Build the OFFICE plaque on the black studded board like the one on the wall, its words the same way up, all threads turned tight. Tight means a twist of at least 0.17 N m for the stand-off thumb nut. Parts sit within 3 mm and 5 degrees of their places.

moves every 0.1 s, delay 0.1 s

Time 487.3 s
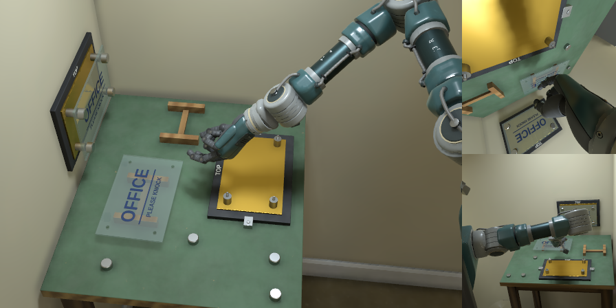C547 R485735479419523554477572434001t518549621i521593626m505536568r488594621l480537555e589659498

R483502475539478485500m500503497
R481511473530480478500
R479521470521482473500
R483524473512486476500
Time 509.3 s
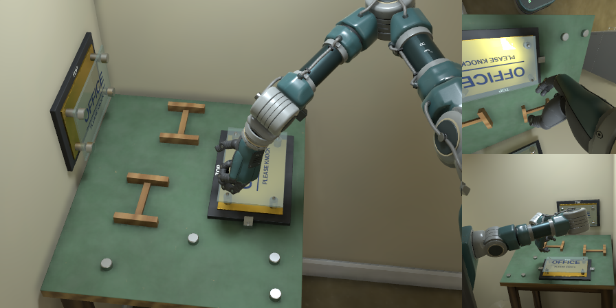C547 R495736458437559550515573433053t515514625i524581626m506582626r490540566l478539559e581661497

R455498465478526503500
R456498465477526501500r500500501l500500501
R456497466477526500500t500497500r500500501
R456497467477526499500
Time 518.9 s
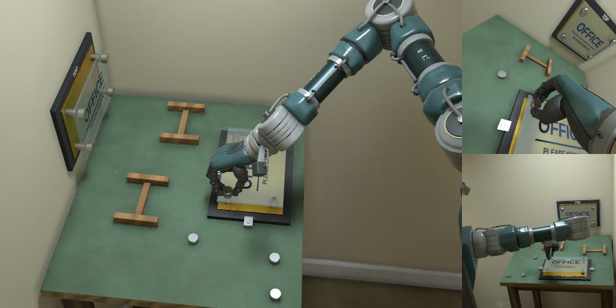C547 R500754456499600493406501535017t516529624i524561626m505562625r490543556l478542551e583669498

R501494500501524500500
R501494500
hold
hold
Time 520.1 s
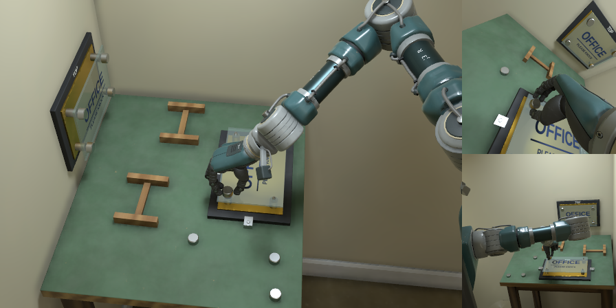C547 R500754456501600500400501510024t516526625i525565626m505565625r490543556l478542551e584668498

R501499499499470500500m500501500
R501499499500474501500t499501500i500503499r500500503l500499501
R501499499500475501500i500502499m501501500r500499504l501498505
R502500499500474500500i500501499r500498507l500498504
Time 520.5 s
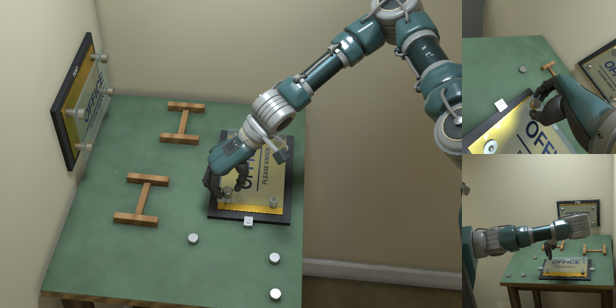C547 R500754456501600500406501465027t516525625i524567626m505566625r490543557l478542551e586665498

R501500499500473500500t500501500l501498504
R501500498500472500500r500500503l501499505
R501499498500471500500r500500502l501500504
R501499497499470500500r500500502
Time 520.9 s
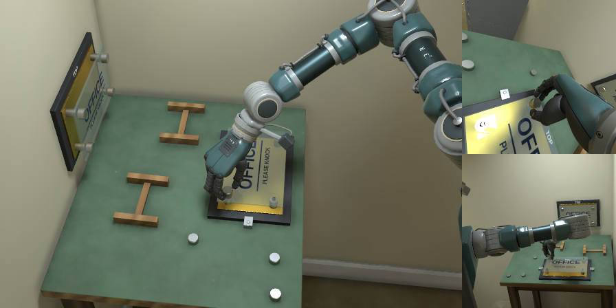C547 R500754456501600500425501434027t515526625i524568625m506567625r490541563l479539557e584667498

R502499498500461500500
R502499498500448501500r500499501
R501499498500440501500r500499501e460524486
R501499498500438500500
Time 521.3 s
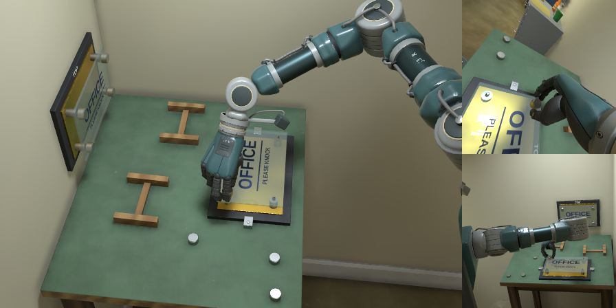C547 R500754456501600500471501404027t515526625i524568625m506567625r490541565l479539559e577673496

R500498499500438500500
R502500500501438499500
R502500500501439500500e460513474
R502500500501439500500
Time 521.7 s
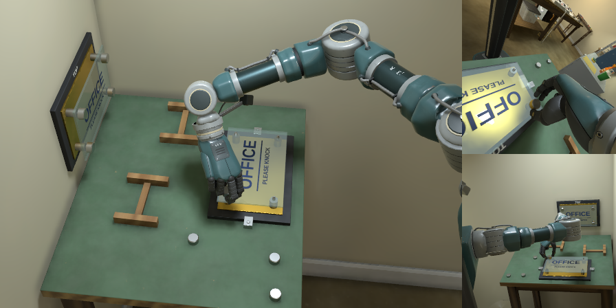C547 R500754456500600499554499416027t515526625i524568625m506567625r490540566l479539559e559682488

R501499500501438500500
R502500500502439500500
R501499500502457500500e486498489
R501499500502481500500
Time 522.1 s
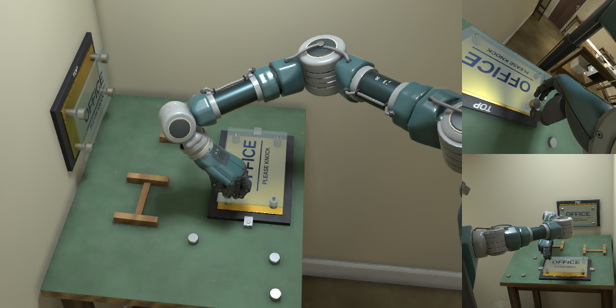C547 R500753456500600499599500485027t515526625i524568625m506567625r490540566l479539559e548684480

hold
hold
hold
hold
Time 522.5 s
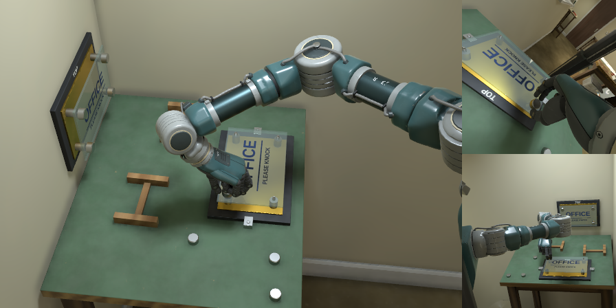C547 R500753456501600500600499502027t515526625i524568625m506567625r490540566l479539559e547683479

hold
R501500499
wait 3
R502499499500501500500t500506499i500496500m500496500
R502499499500502500500m500495500
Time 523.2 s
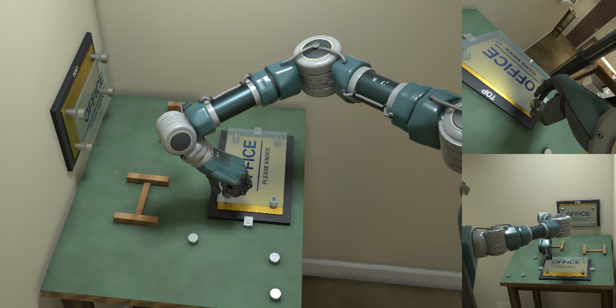C547 R499754456500600501600499502026t515526625i524568625m506567625r490540566l479539559e546683479

R502499499500503500500t500506500i500496500
R502499499500504500500t499500500i500496500m500495500
R502499499500504501500i500495500m499500500
R502500500500507501500t500506498i500499499m500499499
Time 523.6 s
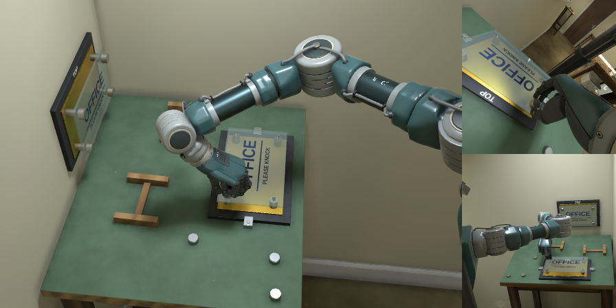C547 R500753456501600500600499497020t515527625i524563625m506562626r490540566l479539559e547683479

R501500499500524500500t501514497i499498499m500496498r500500498l500500499
R501500499500544500500t502519495i499495498m500493497r500500497l500500497
R502499499500555500500t503518495l501500497
R502499499500557500500t503518494i499492497m499493497r500500497
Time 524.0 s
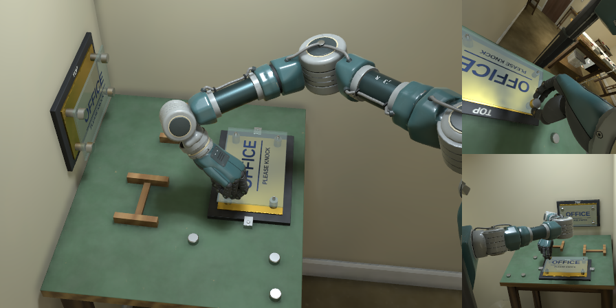C547 R499754456500600501590500457018t514530624i524563625m506562625r490540564l478539557e549684481

R502499499500558500500r500500497l501501498
R502499499499558500500i498493498l500500498
R502499499499558501500r500500497l500500498
R502499499500557501500t505518495l500500498
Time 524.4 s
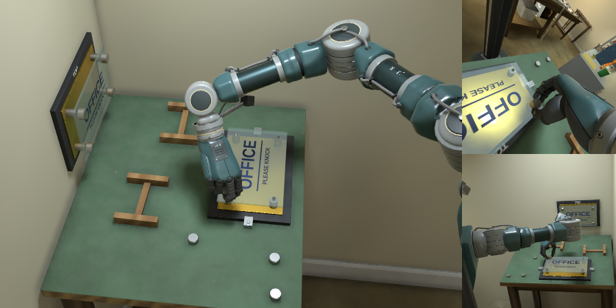C547 R500754456501600501532500405017t513530624i524563625m505561625r490540561l479540555e562681490

R502498498500557500500r500501497l500501498
R501498498500556500500
R501498499500549501500
R502499498500541501500r500501499l500501499
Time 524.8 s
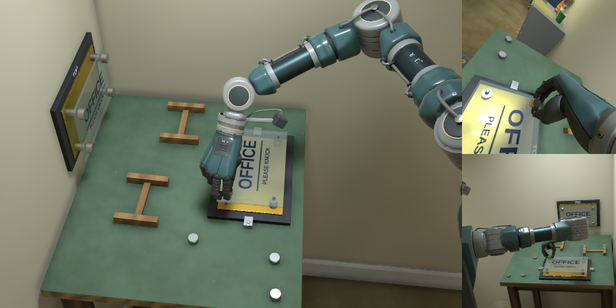C547 R500754456502600501456502410017t514530624i523563625m505562625r490541558l478540553e577672497

R502499498500536501500
R501499498500532501500e512492503
R501498498500529501500i499491497r500501499l500501499
R501498498500527501500
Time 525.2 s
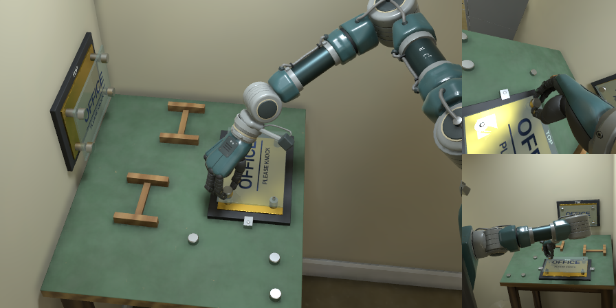C547 R500754456502600500419502442017t515531624i523564625m505562625r490542557l478541552e584666498

R501498498500526501500
R501499497500527500500
R501499498500529500500
R501499498500531501500
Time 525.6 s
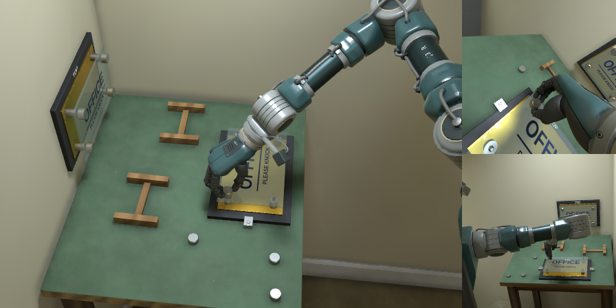C547 R500754456501600500403502476017t515531624i524563625m505561625r490542556l478542551e586665498

R500499498500532501500
R500498498500540500500
R500498499500549500500
R500499500500556501500
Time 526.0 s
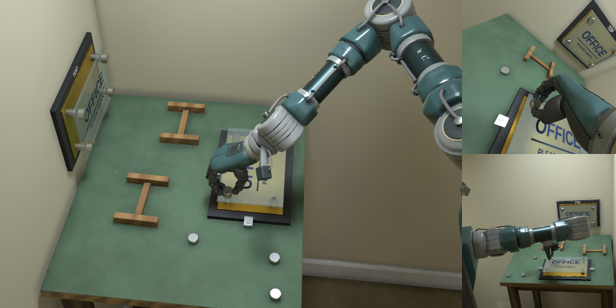C547 R500754456501600500403501526017t515530624i524563625m505561625r490542556l478542551e583668498

R500498500501557501500e462525487
R500498499501542500500
R500498499501520499500
hold
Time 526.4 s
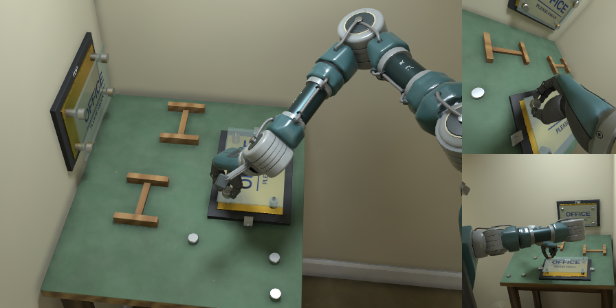C547 R500754456500600500439500579017t514530624i524563625m505561624r490542556l478542551e570677494

Rt506518494r499501499
Rt505516495i498492498m501495498
R500499499500499500500t502507498i499497499m500498499r500501500
R500499499500496500500t499500500i500500499m500501500r501499501
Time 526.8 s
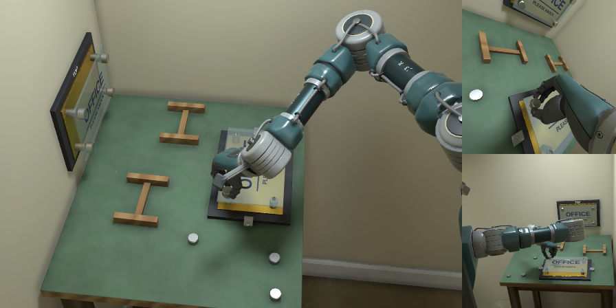C547 R500754456500600500440500580017t515530625i524563625m506561624r490543556l478542551e569678493

R500500499499481500500t499499500i500501500
R501500499499461499500t500499500i500502500m500502500
R503500500500447500500t500499500i500503501m500502500
R503500500500443500500t500498500i500503500m500503500
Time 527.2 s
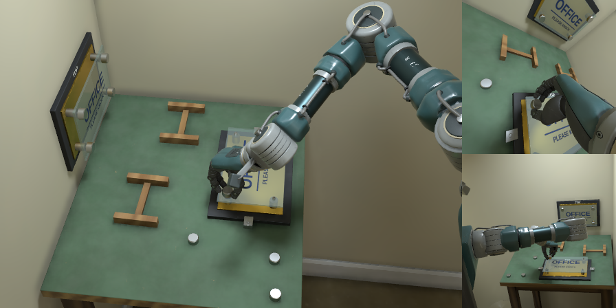C547 R499754456501600499416501554022t514527625i524565625m505563625r491542557l478542551e575674496

R503500500500450500500i500501500
R502499500500461500500
R502499500499468500500r500499502l500499501
R501500500499471500500m500501500r500499504l500500502
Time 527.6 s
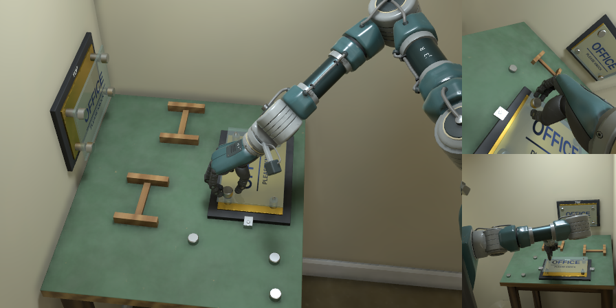C547 R500754456502600500400502492026t514525625i524567625m505566625r491542557l478542551e585666498

R501500501499473501500r499500503l500500502
R501499501500474501500r499500502l500500501
R501499500500475501500l500499501
R502499499500475500500
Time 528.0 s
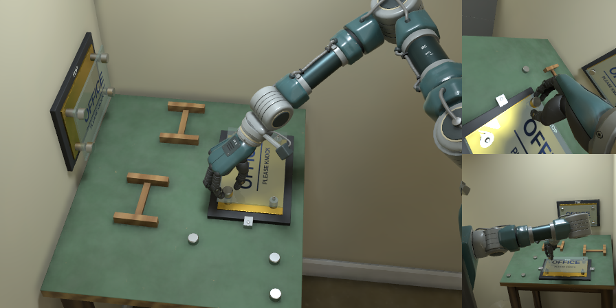C547 R500754456501600499410501456027t514525625i524568625m505567625r490541560l478542553e586665498

R502500499500474500500
R502499499500470500500l501500501
R502499498500465500500
R502499498500461500500i500497499l501499501
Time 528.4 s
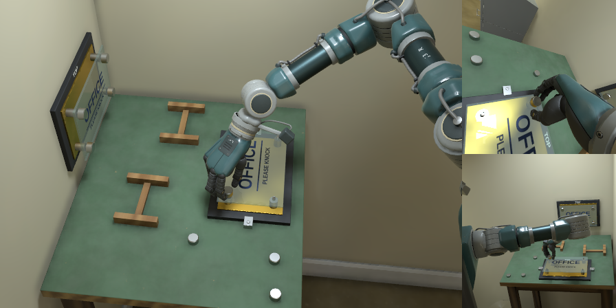C547 R500754457502600500434501425027t514525625i524568626m505567625r490541560l478541554e584667498

R502499499500454501500
R502499499500447501500i500497499
R502499499500443500500i500497500m501498500
R502499500500442499500e459523480
